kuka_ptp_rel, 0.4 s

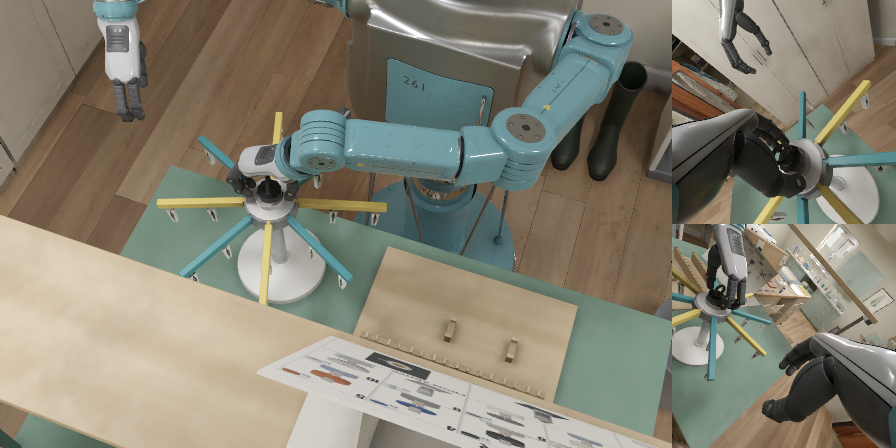R joints 153 84 -111 105 103 -84 3, 427 -418 333, 0 0 -100, 94 35 0, 52, tips 15 14 124, 21 80 125, 4 80 125. L joints 110 -7 -84 62 109 -64 -15, 471 -174 259, -2 0 -100, -11 99 0, 50, tips 15 -14 124, 21 -80 125, 4 -79 125. Torso joints 298. Base. Camera 1098 232 1400, -46 -21 -86, -38 92 -2

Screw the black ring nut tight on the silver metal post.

R: PTP_REL {A1 -6.73, A2 -7.57, A3 3.38, A4 2.57, A5 6.36, A6 6.15, A7 -1.60}
R: GRIP(52.1)
L: PTP_REL {A1 8.65, A2 4.20, A3 -1.51, A4 2.69, A5 6.15, A6 -1.58, A7 4.99}
SET_torso({t1 1.2})
